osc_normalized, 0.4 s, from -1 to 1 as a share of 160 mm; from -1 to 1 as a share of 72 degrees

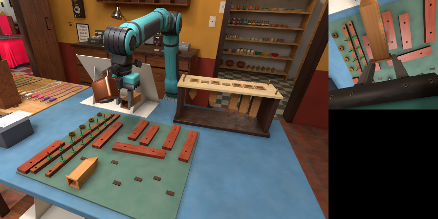R 740 -213 947, -9 -3 -100, 30 95 -5, 41. Base. Camera 1351 -55 1248, -88 -1 -47, -3 100 4

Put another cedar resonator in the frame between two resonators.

[-0.141, 0.295, 0.469, -0.148, -0.092, -0.045, 0.36, 0.000, 0.000, 0.000]
